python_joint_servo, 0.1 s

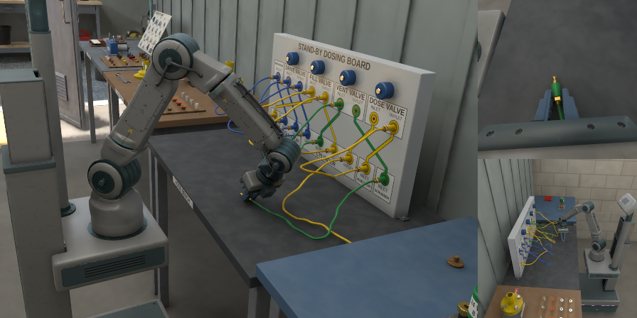R joints 44 23 6 113 26 74 -146, 401 -149 16, -5 62 -78, 100 8 -1, 16. Torso joints 330. Base. Camera -189 -1175 604, 44 82 -37, 89 -46 4
arm.servo_j([0.770, 0.404, 0.107, 1.966, 0.449, 1.292, -2.547])
arm.gripper.move(0.016)
torso.move(0.330)
base.move(0.000, 0.000, 0.000)

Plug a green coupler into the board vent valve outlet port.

arm.gripper.move(0.000)
